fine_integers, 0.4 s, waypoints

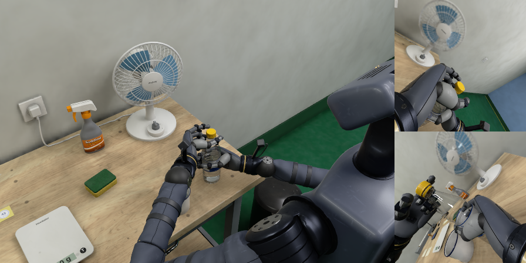R 538 28 971, 16 98 7, 99 -16 -1, 9, tips 14 28 121, 20 58 123, 5 47 124, -12 51 119, -27 75 109. L 529 -12 1085, -6 -99 -9, -100 6 0, 33, tips 15 -14 124, 15 -80 125, 6 -44 74, -10 -40 66, -22 -39 60. Camera -119 570 1849, 59 -47 -66, -62 -78 0
53831,2832,97140,-12781,-10767,-13539,881,1433,2834,12130,2027,5753,12299,459,4678,12381,-1161,5128,11919,-2732,7479,10911,52901,-1181,108490,12216,-13074,11235,3252,1517,-1420,12432,1482,-7960,12508,643,-4385,7376,-1010,-3986,6581,-2155,-3877,5980

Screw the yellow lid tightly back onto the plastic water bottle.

53975,2861,97143,-12917,-10745,-13536,47,1847,6133,10829,2022,4260,11820,491,4141,12132,-1106,4908,11871,-2776,7465,10918,53037,-1205,108508,12234,-13061,11235,3248,1525,-1436,12433,1483,-7955,12510,644,-4386,7387,-1014,-3976,6578,-2131,-3881,5989
